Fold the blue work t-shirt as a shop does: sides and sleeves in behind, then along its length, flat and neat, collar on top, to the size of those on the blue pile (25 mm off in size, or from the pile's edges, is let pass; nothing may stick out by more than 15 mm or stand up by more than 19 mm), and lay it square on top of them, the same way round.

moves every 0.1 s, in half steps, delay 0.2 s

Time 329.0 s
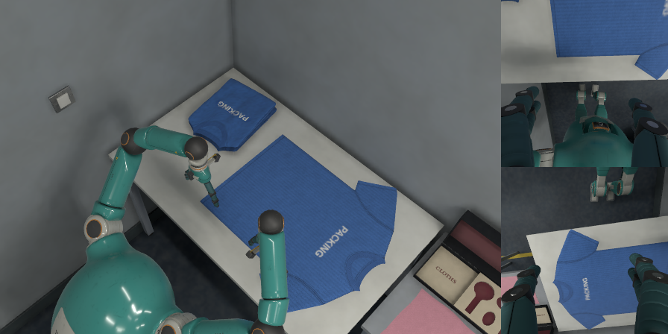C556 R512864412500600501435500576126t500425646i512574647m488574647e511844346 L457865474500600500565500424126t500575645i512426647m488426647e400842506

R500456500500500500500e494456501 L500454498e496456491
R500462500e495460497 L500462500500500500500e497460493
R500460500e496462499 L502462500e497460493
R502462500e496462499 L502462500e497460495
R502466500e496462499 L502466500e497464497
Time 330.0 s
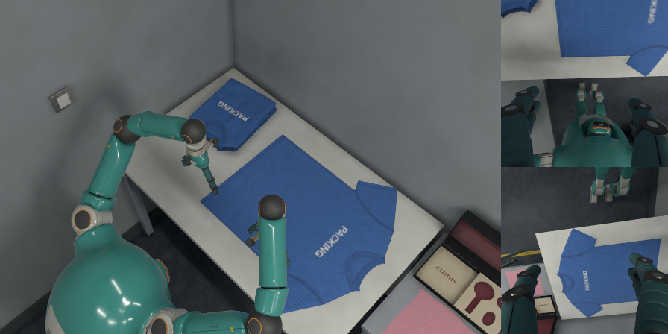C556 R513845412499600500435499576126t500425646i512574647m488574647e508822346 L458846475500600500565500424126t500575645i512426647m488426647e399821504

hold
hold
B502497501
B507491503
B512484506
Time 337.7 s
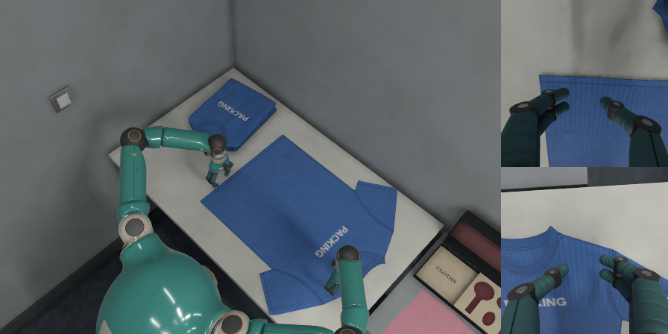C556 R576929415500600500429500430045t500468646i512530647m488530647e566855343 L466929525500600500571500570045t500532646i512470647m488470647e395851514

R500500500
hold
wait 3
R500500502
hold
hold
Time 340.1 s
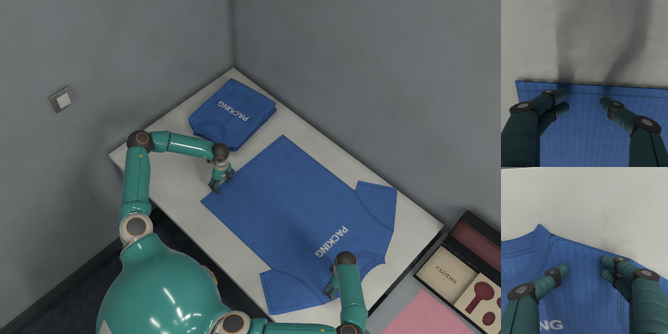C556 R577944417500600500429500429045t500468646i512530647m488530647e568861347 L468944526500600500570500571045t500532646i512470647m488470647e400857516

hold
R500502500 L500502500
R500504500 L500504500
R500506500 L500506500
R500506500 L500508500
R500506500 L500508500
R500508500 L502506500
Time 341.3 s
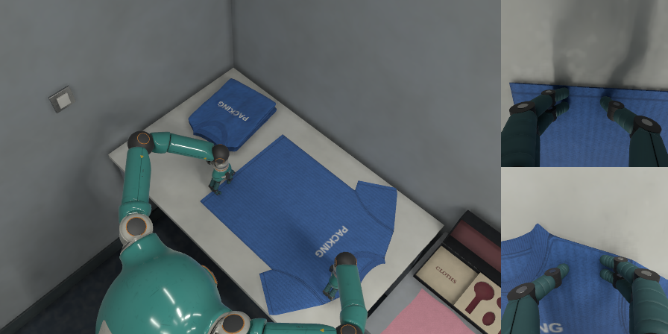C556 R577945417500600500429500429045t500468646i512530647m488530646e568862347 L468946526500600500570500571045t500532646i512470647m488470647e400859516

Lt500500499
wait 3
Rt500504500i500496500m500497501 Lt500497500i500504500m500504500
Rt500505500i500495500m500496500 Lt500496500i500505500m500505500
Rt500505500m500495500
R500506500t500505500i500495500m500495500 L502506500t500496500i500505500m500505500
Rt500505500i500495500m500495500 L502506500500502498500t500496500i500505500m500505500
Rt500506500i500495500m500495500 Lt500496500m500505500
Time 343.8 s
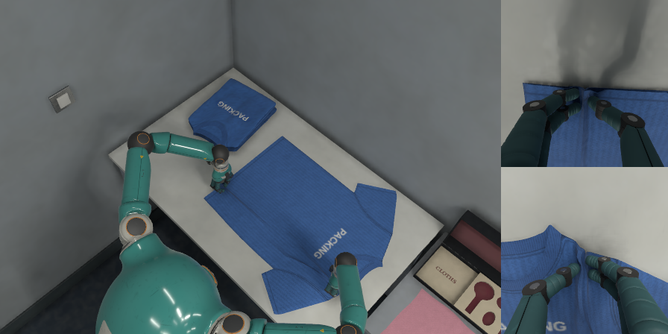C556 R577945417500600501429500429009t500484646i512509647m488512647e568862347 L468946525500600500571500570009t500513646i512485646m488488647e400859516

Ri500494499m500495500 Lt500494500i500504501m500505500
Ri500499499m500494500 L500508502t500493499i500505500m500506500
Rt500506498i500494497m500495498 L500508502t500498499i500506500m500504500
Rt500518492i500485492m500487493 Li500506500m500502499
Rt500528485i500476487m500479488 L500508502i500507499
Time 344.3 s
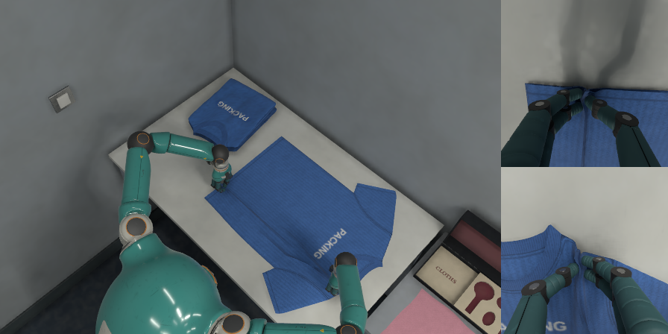C556 R577945417500600500429500429003t500483646i512503648m488505647e568862347 L468946526501600500571499570001t500509647i512489647m488491648e400859516

R500506498t500531482i500474485m500478486 L500506502t500496498i500502499m500503499
Lt500485493i500510495m500512495
Lt500474485i500518490m500520490
R500506500 Lt500467478i500524486m500526485
Lm500525486
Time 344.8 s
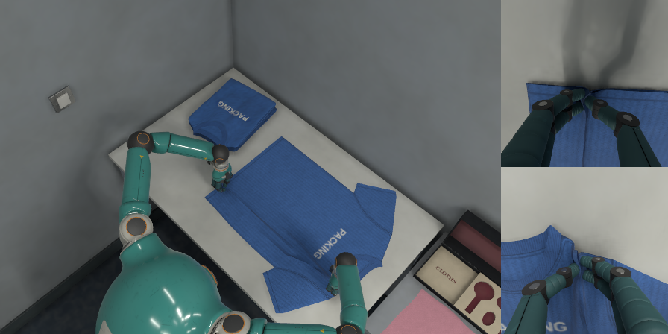C556 R577945417500600501429500429000t500485645i512501647m488503646e568862347 L468946526500600500571500570000t500508646i512493647m488493647e400859516

R500506498 L498506500t500469480
Li500523488
R500508498 L498506500
hold
R500506498 L500508500
hold
hold
L498506500
R500508498
hold
R500506498
hold
L498508500
hold
hold
L498506500
R500508498
hold
L500508500
R500506498
hold
L498506500
hold
R500508498
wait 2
R500504498 L498504500
R500500498 L498498500
R500492498 L498492500
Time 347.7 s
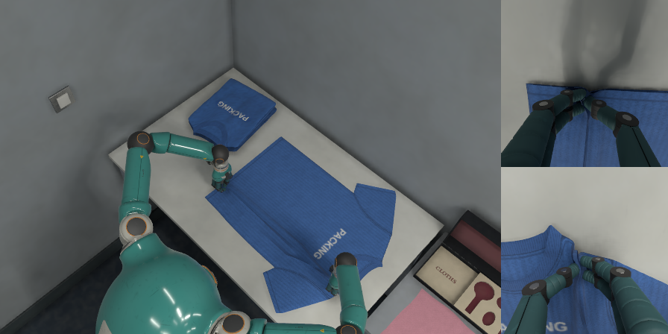C556 R577945417500600501429500429000t500485645i512501647m488503646e568862347 L468946526501600500571499570000t500507645i512495646m488494646e400859516

R498484498 L498484500
R498478498 L498478500
R500476498 L498474500t500470480
R500476498498500500500 L496474499500498502500
R498474498 L498474500
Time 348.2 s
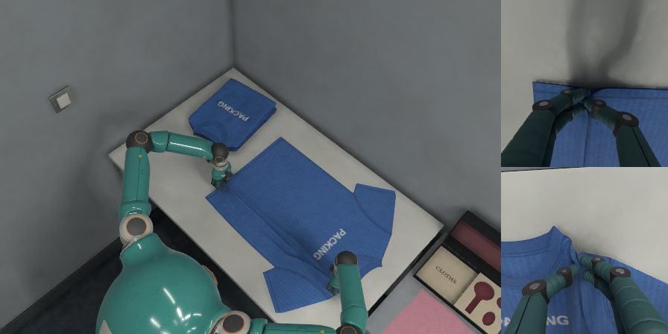C556 R577941416500600500429500429000t500485645i512501647m488503646e568861346 L468942526501600500571500570000t500507645i512494646m488494646e399858516

R498474500 L498474498
R500474500 L498476498
R500476498 L498476500
R500476498i500476485 L498474500
R498476498 L498474500
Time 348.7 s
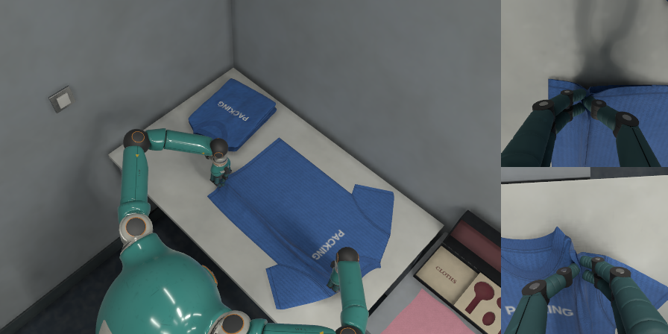C556 R577934416500600500429500429000t500485645i512501647m488503646e567858344 L467935525500600500570500571000t500507645i512494646m488494646e397855515

R498474498 L498476498
R498478498 L498478498
R500482500 L498480500
R500486500 L498486500
R500490500 L498490500
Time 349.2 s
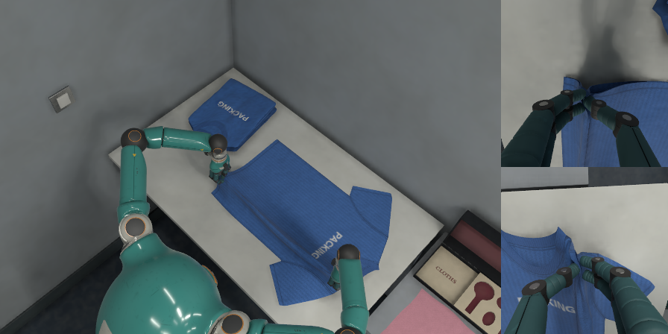C556 R576928415500600500429500429000t500485645i512501647m488503646e567856343 L467929525500600500570500571000t500507645i512494646m488494646e396853515

R500494500
hold
hold
hold
hold
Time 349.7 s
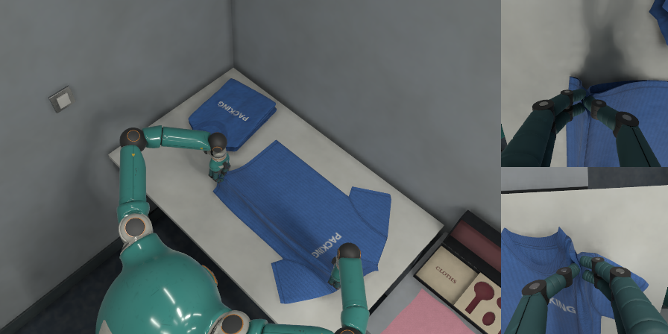C556 R576925415500600500429500429000t500485645i512501647m488503646e566855343 L467927525500600500570500571000t500507645i512494646m488494646e395852514

hold
R500502498
hold
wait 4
R500492500500500498500 L498494500
R498484498 L498484500502500498500
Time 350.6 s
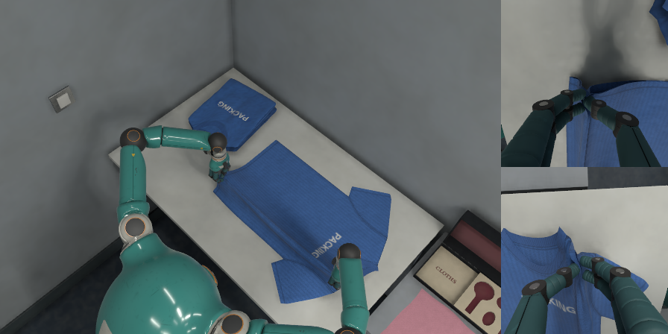C556 R576926415500600500429499429000t500485645i512501647m488503646e566855342 L467927525500600500570500571000t500507645i512494646m488494646e395852514

R497474497503500497500 L496474499503500497500
R497468497505500495500e493482484 L495466497505500495500
R497460495508500493500e491478477 L495458495506500493500
R495454493508500493500 L495454495506500493500
R493454492506500493500 L493454494508500493500
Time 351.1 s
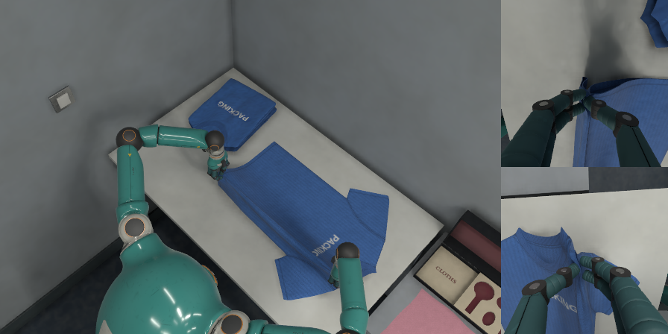C556 R576919415503600503430504429000t500485645i512501647m488503646e566853340 L466920524503600503570496571000t500507645i512494646m488494646e392850514

R493452494506500493500 L493454494508500493500
R493454494508500493500 L491454494506500493500e476482489
R493454492508500493500 L492454492506500493500e478484489
R493454492508502493500 L492454492508500493500e476486489
R492454492508500493500 L492454492508500493500
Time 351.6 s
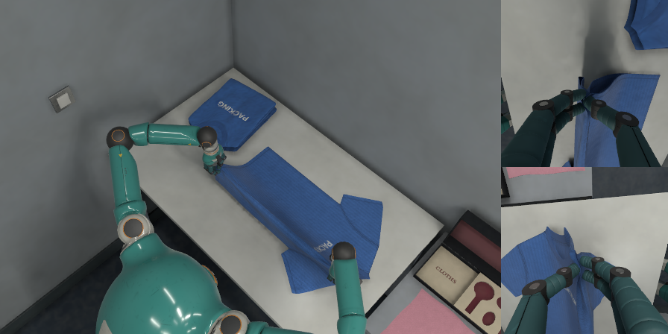C556 R574906413510599510430514430000t500485645i512501647m488503646e563849334 L464908523510599509570486570000t500507645i512495646m488494646e385846511

R492454492508500493500 L492454492506500493500
R492454492506500493500 L492454492506502493500
R492454492506500493500 L490456492508502493500
R492456490508500493500 L490456492508500493500
R490456490508500493500 L490454490508500493500
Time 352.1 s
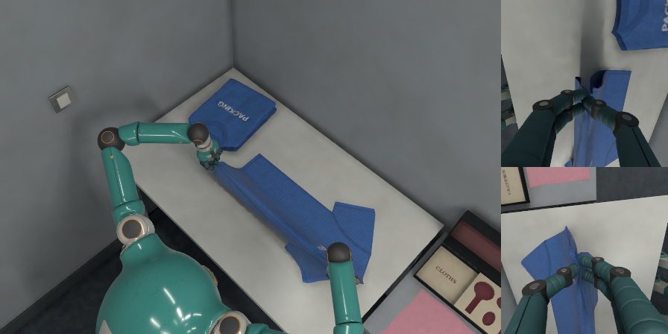C556 R572894411517597516431523431000t500485645i512501647m488503646e560846328 L462895521516597516569477569000t500507645i512495646m488494646e379843508

R490456492508500493500 L490456490508500493500
R490454492508500492500 L490456492508500492500
R490456490508500492500 L490456490508500492500
R490456490508500492500 L488456489508500492500
R488456487508500492500 L488458487508500492500
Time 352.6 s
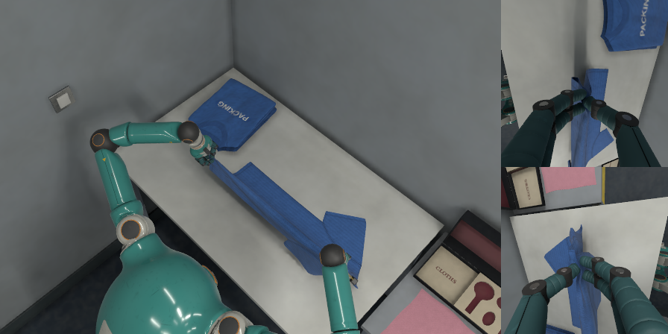C556 R569881408524594523433533433000t500486645i512501647m488503646e558844323 L460882519524594524567467567000t500507645i512495646m488494646e373842505

R486456487508500492500 L486456487508500492500
R486456487510500490500 L485456486508500492500
R486458487508500490500 L485456486508500492500
R486456487508500492500 L485458486508500492500
R485456486510500492500 L485458484508500492500
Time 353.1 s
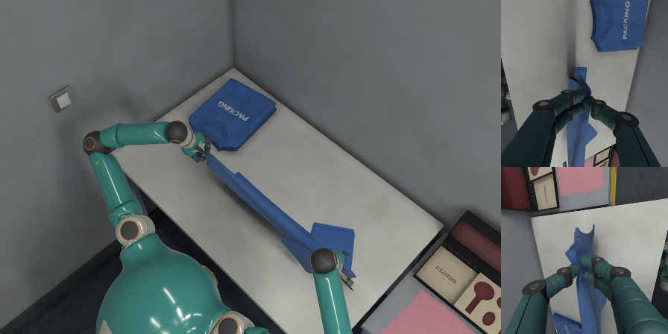C556 R566869405532589531437545437000t500486645i512501647m488503646e555843318 L456870515531590531563456564000t500506645i512495646m488494646e368841502

R485458484508500492500 L485458484508500490500
R485458482508500492500 L485456484510500490500
R483458484510500492500 L483458484510500492500
R483458484510500492500 L483458484508500492500
R483458484508500492500 L483460484508500492500
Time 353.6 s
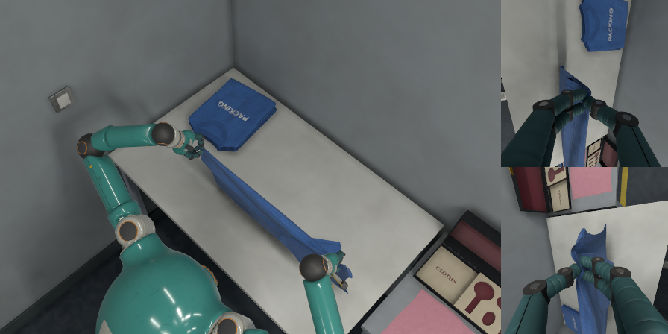C556 R562857401539583539441555441000t500488644i512501647m488503646e552843314 L452858511539583539559445559000t500506645i512495646m488494646e364841500

R483460484508500492500 L483460482508500492500
R483460484508500490500 L483460482508500492500
R483460482508500490500 L481460482510500492500
R483460482510500492500 L481462484510500492500
R481462482510500492500 L481462484508500490500
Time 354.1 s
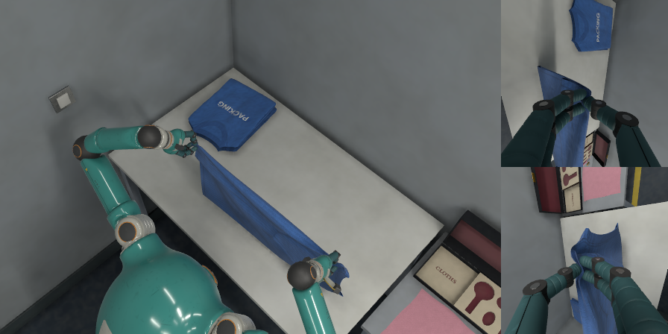C556 R557846397546576545446565446000t500488644i512501647m488503646e550842311 L448847507546577545554436554000t500506645i512495646m488494646e361841498

R481462482510500490500 L481462482508500490500
R481462482508500490500 L481462482510500490500
R480462481508500490500 L480462479510500490500
R480464481510500490500 L480464479510500490500
R480464479510500490500 L478464479510500490500
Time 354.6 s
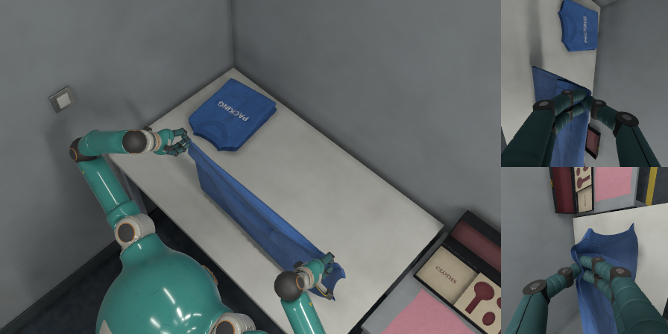C556 R552835392553567552453574452000t500488644i512501647m488503646e549842309 L443836502552567552547426548000t500506645i512495646m488494646e358841496

R478464477510500492500 L478464479508500490500
R478464479510500492500 L478466479508500492500
R478464479510500490500 L478466479510500492500
R478466479508500490500 L478466477510500490500
R478470479508500492500 L478470479508500490500
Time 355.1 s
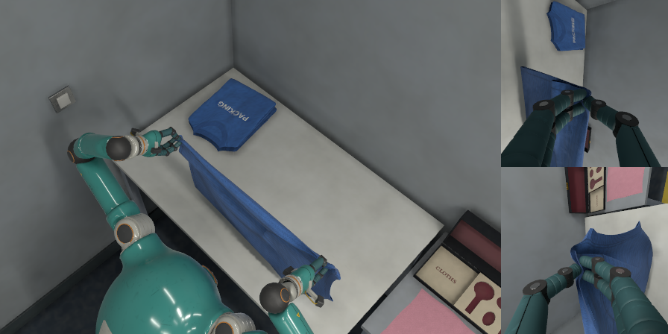C556 R547825386558557558460582460000t500488644i512501647m488503646e548841308 L437826496558557558540418541000t500506645i512495646m488494646e357841495

R481474482508500492500 L481474482508500493500
R486480487506500493500 L486480487507500495500
R492486492503500497500 L492486492
R497492497502500498500 L495494497502500498500
L498498500500500498500
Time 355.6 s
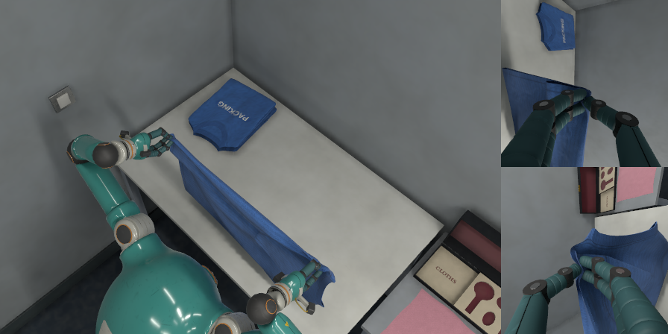C556 R542817381562548562466588466000t500488644i512501647m488503646e547839309 L432818491562548562534412534000t500506645i512495646m488494646e357840495

R500500498
hold
hold
hold
hold
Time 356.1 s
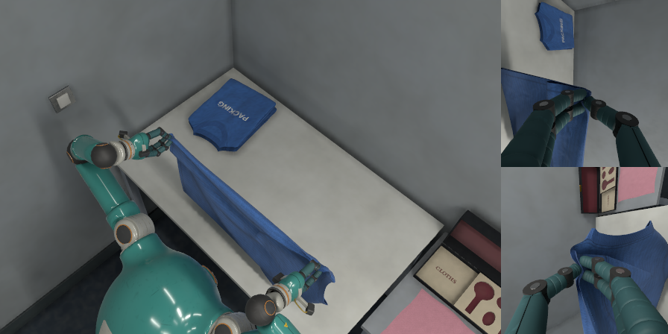C556 R542817381563547562467588466000t500488644i512501647m488503646e548839309 L432818491562548562533412534000t500506645i512495646m488494646e357840494

hold
hold
hold
hold
hold
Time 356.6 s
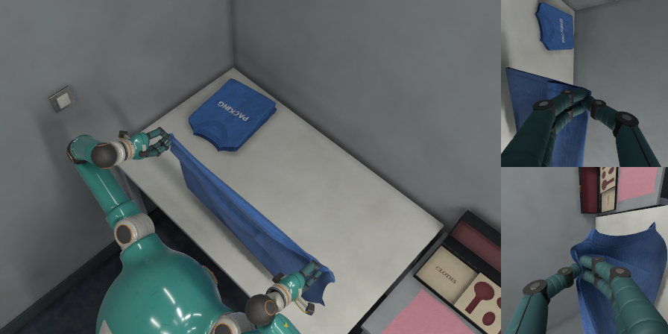C556 R542817381563547562467588466000t500488644i512501647m488503646e548839309 L432818491562548562533412534000t500506645i512495646m488494646e357840494

hold
hold
hold
hold
hold
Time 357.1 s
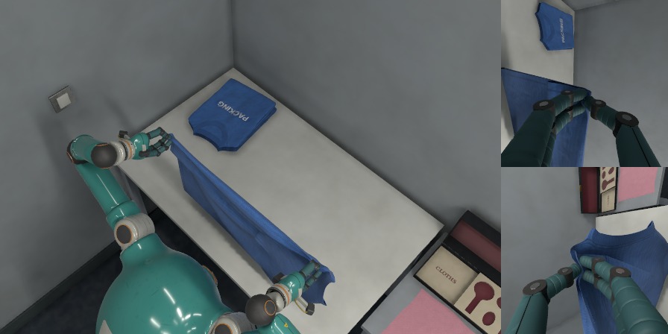C556 R542817381563547562467588466000t500488644i512501647m488503646e548839309 L432818491562548562533412534000t500506645i512495646m488494646e357840494

hold
hold
hold
hold
hold
hold
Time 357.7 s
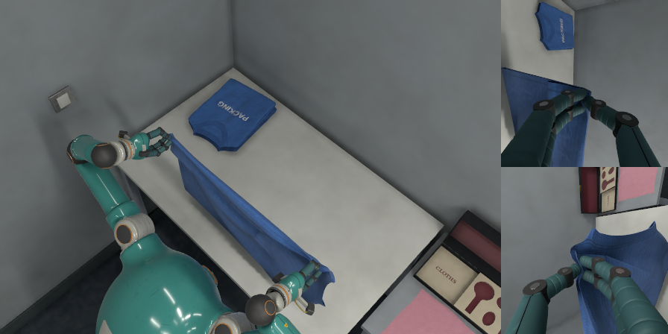C556 R542817381563547562467588466000t500488644i512501647m488503646e548839309 L432818491562548562533412534000t500506645i512495646m488494646e357840494

hold
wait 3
B498500500
B487501500
B472501499
B459500499
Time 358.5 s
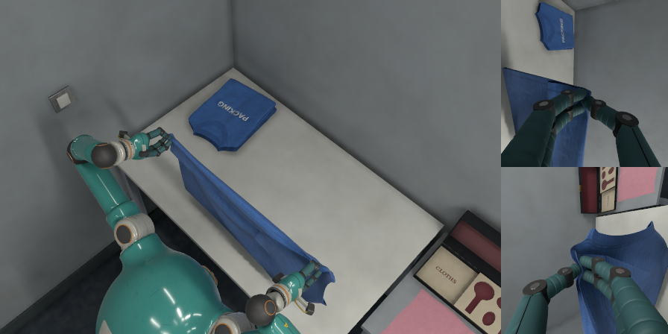C556 R541817381562547562467588466000t500488644i512501647m488503646e547839309 L432818491562548562534412534000t500506645i512495646m488494646e357840494

B452500499
B454500499
B465500499
B482500499
hold
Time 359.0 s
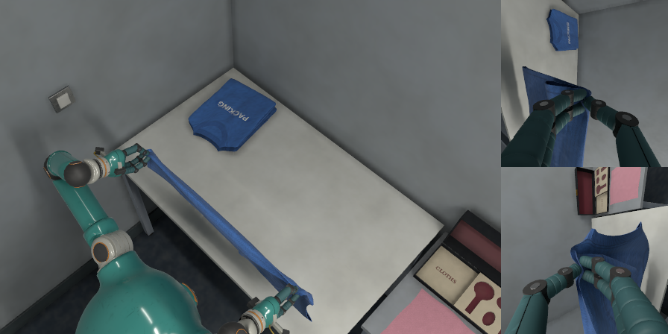C556 R524817363563547562467588467000t500488644i512501647m488503646e532839293 L415818474563547562533412534000t500506645i512495646m488494646e342840480

hold
hold
hold
hold
hold
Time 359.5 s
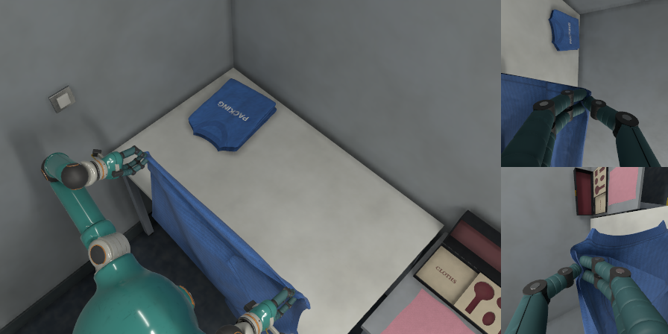C556 R524817362563547562467588466000t500488644i512501647m488503646e529839290 L415818473563548562534412534000t500506645i512495646m488494646e339840477

hold
hold
hold
R498502498 L497502497
R497506495 L495506495
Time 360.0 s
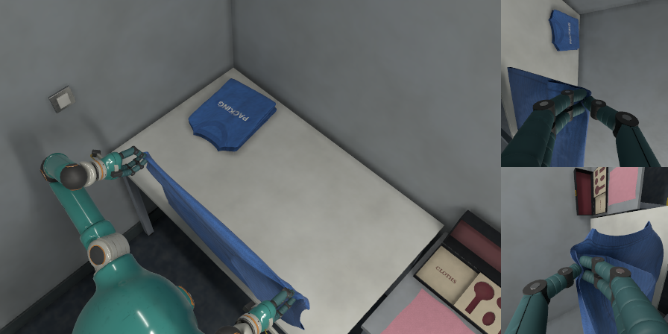C556 R523817362563547562467588467000t500488644i512501647m488503646e529839290 L414818473563548562534412534000t500506645i512495646m488494646e339840477

R495508495500500502500 L493510492500500502500
R493512492 L492512490
R492516490497498503500 L490516488498500502500
R493518492 L490518490498500502500
R495520495497500503500 L493520492497500503500
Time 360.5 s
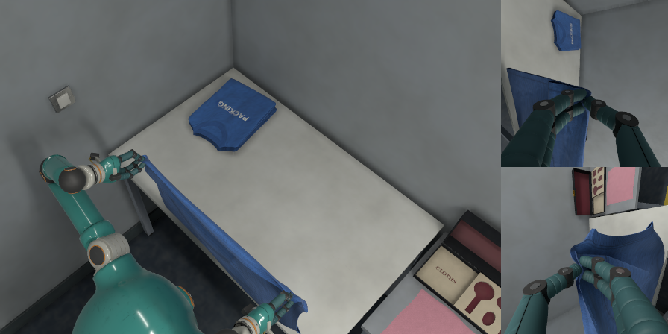C556 R522819361562548562466588466000t500488644i512501647m488503646e528840289 L413820471562549562534413534000t500506645i512495646m488494646e338841476

R497520495 L497522495497500503500
R498522498497500503500 L498522498497500503500
R498524498 L498522500
R498524498498500502500 L498524500498500502500e480514488
R498524498497500503500 L498524500497500503500e479512485
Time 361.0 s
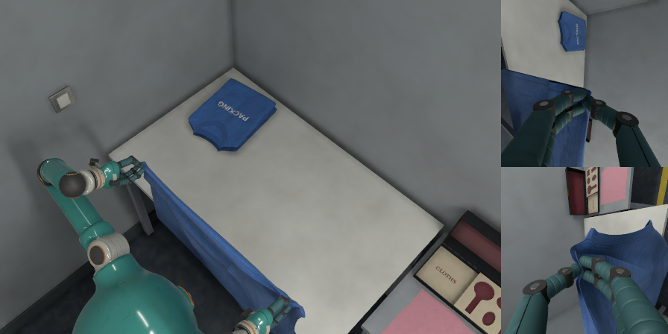C556 R521825359560552561463586464000t500488644i512501647m488503646e527843285 L411826469561552560537414536000t500506645i512495646m488494646e336843475

R498522500e486512481 L498522500497500503500e483512486
R500520500498500502500e484510480 L500520500498500502500
R500514500e489506485 L500516500
R500510500e494506490 L500510500
R500506498500500502500
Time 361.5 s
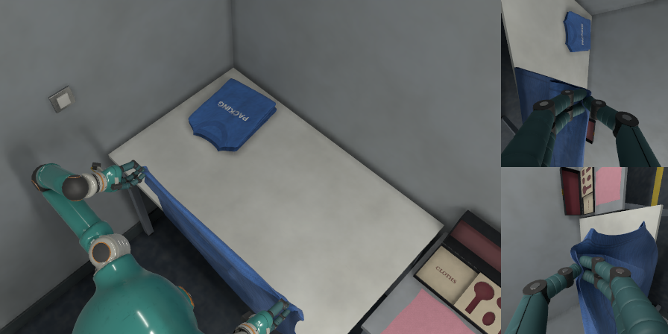C556 R521831359560554559462584462000t500488644i512501647m488503646e523846280 L411833469559554560538416538000t500506645i512495646m488494646e331846472

L500502500
R500500500
hold
hold
hold
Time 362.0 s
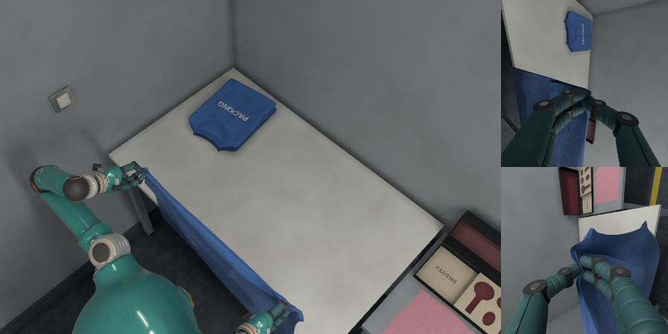C556 R521832359559555559461584461000t500488644i512501647m488503646e522847279 L411834469559554559538416538000t500506645i512495646m488494646e329847471

R502498500 L500498500
hold
hold
hold
hold
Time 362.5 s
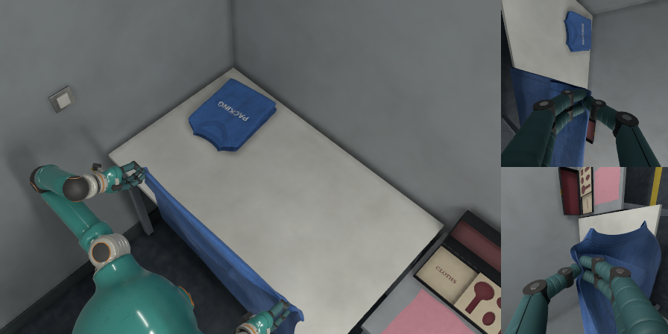C556 R521832359559555559461584461000t500488644i512501647m488503646e523847279 L411834469559554559538416538000t500506645i512495646m488494646e330847471

hold
hold
hold
hold
hold
hold
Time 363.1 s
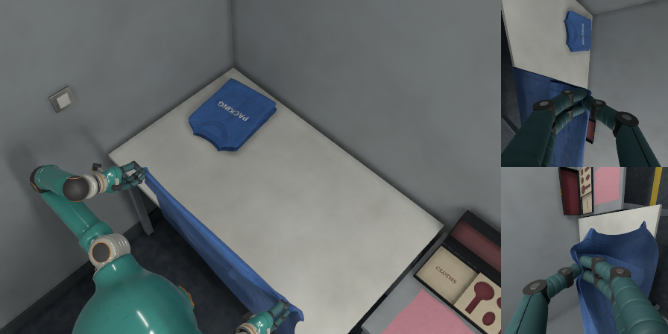C556 R521832359559555559461584461000t500488644i512501647m488503646e523847279 L411834469559554559538416538000t500506645i512495646m488494646e330847471

hold
hold
R505500503 L505500505498500502500
R510502508 L510500510
R517504516498500502500 L517502516498500502500
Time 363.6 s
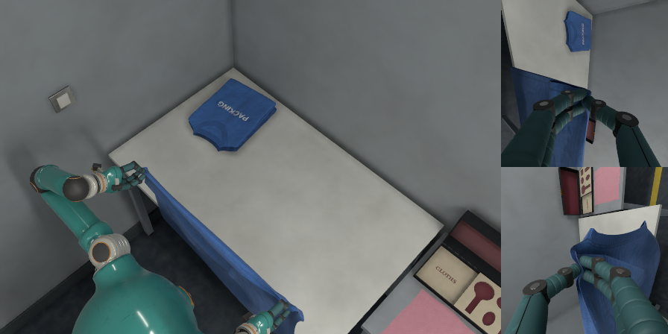C556 R521832359559555559461584461000t500488644i512501647m488503646e523847279 L411834469559554559538416539000t500506645i512495646m488494646e330847471

R522504521497500503500 L522504521497500503500
R525506526497500503500 L525508526497500503500
R527510526495500503500 L527510528497500503500
R527512526495500503500 L527510528497500503500
R527510526497500503500 L529510529497500503500
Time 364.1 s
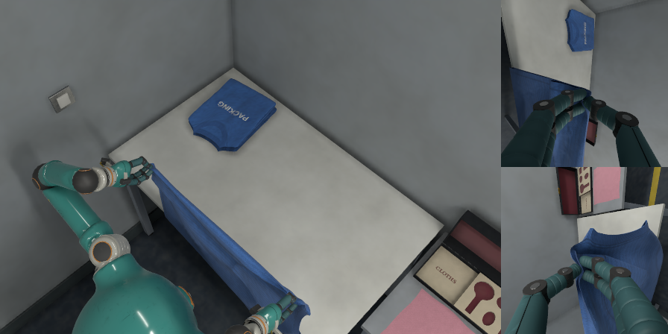C556 R526834365558558558459582459000t500488644i512501647m488503646e524846280 L417835475558558558541419541000t500506645i512495646m488494646e332846472

R527512526497500503500 L527512526495500503500
R527514526497500503500 L525512526495500505500
R525514526495500503500 L525514524497500505500
R524518524495500505500 L525516524497500503500
R524520522495500505500 L524520524495500505500
